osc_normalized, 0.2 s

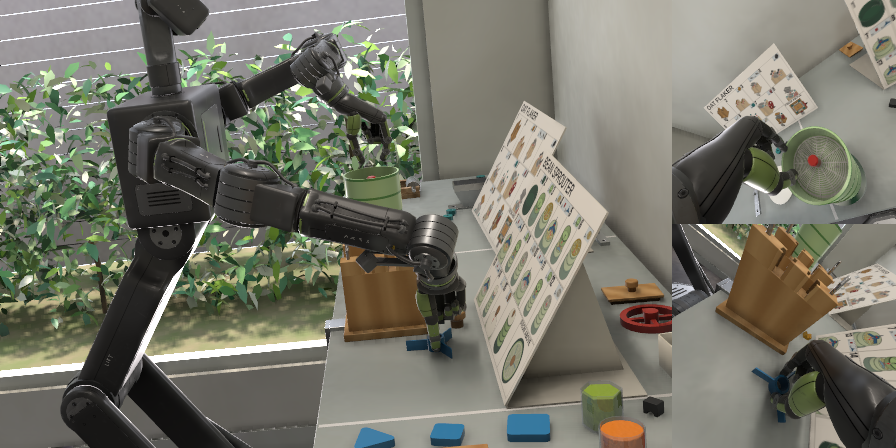R 505 -431 20, 0 1 -100, 5 100 1, 14, tips 15 26 125, 15 66 126, 6 43 74, -10 40 66, -21 39 60. L 418 43 238, -1 0 -100, -99 -12 1, 17, tips 15 -25 125, 15 -69 126, 6 -44 70, -10 -41 62, -21 -39 56. Base. Camera 488 -1761 583, -9 96 -26, 99 6 -13

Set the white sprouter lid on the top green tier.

[-0.001, 0.008, 0.013, 0.000, 0.000, 0.000, 1.00, 0.000, 0.006, -0.008, 0.003, -0.010, -0.007, 0.000, 0.000, 0.000, 0.000, 0.000, 0.000, 0.000, 0.000, 0.000, 0.049, 0.269, -0.052, -0.008, 0.010, -0.130, 0.64, 0.000, 0.000, 0.000, 0.000, 0.000, 0.000, 0.001, 0.001, 0.007, 0.000, 0.000, 0.008, -0.003, 0.000, 0.006, 0.000, 0.000, 0.000]
